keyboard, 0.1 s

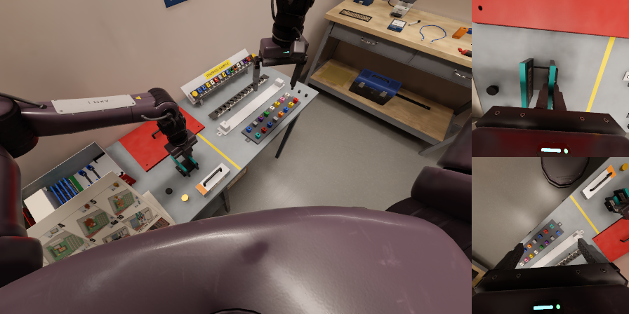R 120 326 440, 0 100 0, -99 0 -17, 110. L -203 601 338, 0 100 0, 68 0 73, 8. Base. Camera 666, 0 87 49, 100 0 0

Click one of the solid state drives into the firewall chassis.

L> r7 x8
